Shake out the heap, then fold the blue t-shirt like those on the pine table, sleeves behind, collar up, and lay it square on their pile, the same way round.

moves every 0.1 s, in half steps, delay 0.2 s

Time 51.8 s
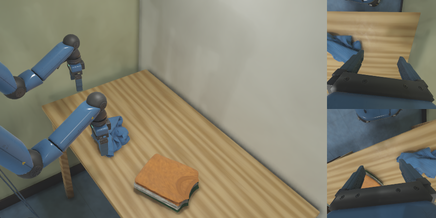C540 R444760498500600500455500589094e395724439 L401755596500600500455500589094e350721539

hold
R500502502500496500500
R500506506500492500496
R502510510500486500500
R504514514500482500500
R504518516500480500500
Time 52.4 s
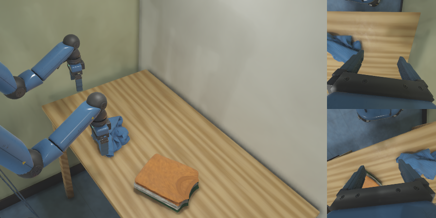C540 R444762500500600500449500586090e395723440 L401755596500600500455500589094e351721539

R502522516500476500495
R504522520500472500500
R506524522500470500500
R506526522502470500500
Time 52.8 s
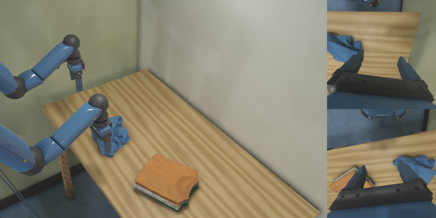C540 R445767504500600500434500575085e396722442 L401755596500600500455500589094e351721539

R504528524502468500496
R504526526500466500500
R504526524500466500500
R506528524500466498500
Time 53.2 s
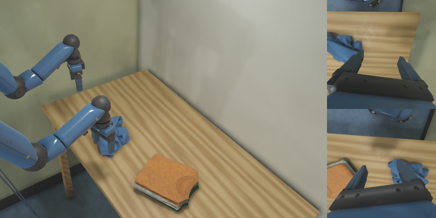C540 R446773509500600500418500557081e398720446 L401755596500600500455500589094e351721539

R506528524500468498496
R504528522500468500500
R504524524502468500500
R504524522502470500500
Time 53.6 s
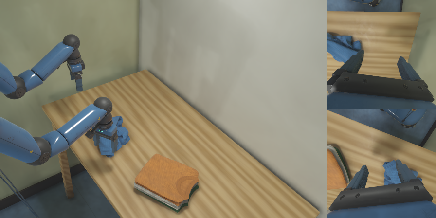C540 R447779514500600499406500534077e400718450 L401755596500600500455500589094e351721539

R506522520500474500496
R504520518500476500500
R504516516500478500500
R502516512500482500500
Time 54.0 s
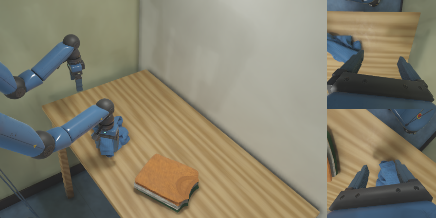C540 R448784519500600500401500513073e402714455 L401755596500600500455500589094e351721539

R502512510502486500500
R502506506502492500500
R502500502500496500497
hold
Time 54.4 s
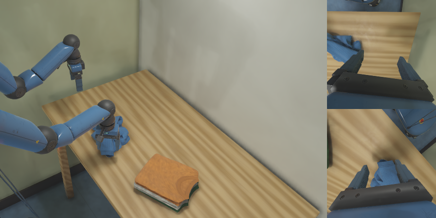C540 R448787521500600500400500502073e404712457 L401755596500600500455500589094e351721539

hold
hold
hold
hold
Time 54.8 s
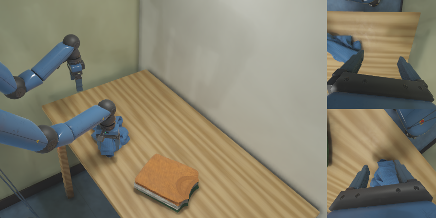C540 R449787521500600500400500501070e404712457 L401755596500600500455500589094e351721539

R500506504500500500497
R502512508500500500494
R504516510
R506520512500500500497
R506522514
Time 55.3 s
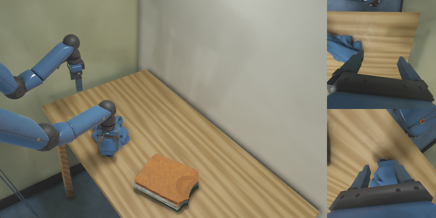C540 R449790523500600500400500501064e405710460 L401755596500600500455500589094e351721539

R506524514500500498497
R506526512
R504524512500500500497
R502518508
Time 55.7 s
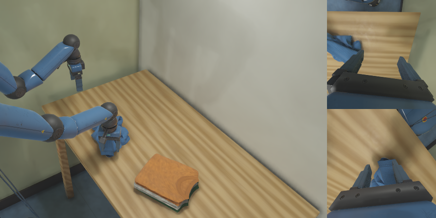C540 R450795526500600500400500501058e409703466 L401755596500600500455500589094e351721539

R500510504e526444534
Re514468518
hold
R500498498
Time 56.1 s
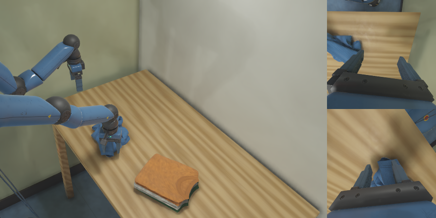C540 R451798527500600500400500501055e414692474 L401755596500600500455500589094e351721539

Re500498500
hold
hold
Re504486506
L500504500
